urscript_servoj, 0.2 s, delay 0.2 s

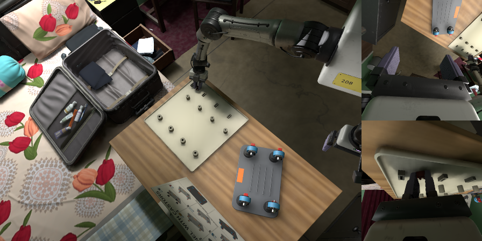R joints -25 83 -68 69 57 33 27, 72 -706 26, 42 5 -91, -13 99 0, 17. L joints 106 16 -83 114 109 -94 100, 368 -18 526, 0 0 -100, 0 -100 0, 94. Torso joints 523. Base. Camera 753 -222 1299, -31 -33 -89, -48 87 -15
servoj([-0.4373, 1.4513, -1.1788, 1.2036, 0.9942, 0.5786, 0.4644]) # right
rq_move(209) # right
servoj([1.8501, 0.2767, -1.4472, 1.9869, 1.8983, -1.6402, 1.7386]) # left
rq_move(0) # left
set_torso([0.523])
set_base([0.000, 0.000, 0.0000])

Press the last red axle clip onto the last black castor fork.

servoj([-0.6373, 1.5192, -0.9953, 1.2843, 1.0086, 0.5717, 0.4393]) # right
rq_move(255) # right
servoj([1.8514, 0.2763, -1.4462, 1.9852, 1.8998, -1.6412, 1.7378]) # left
set_base([0.000, 0.000, 0.0003])
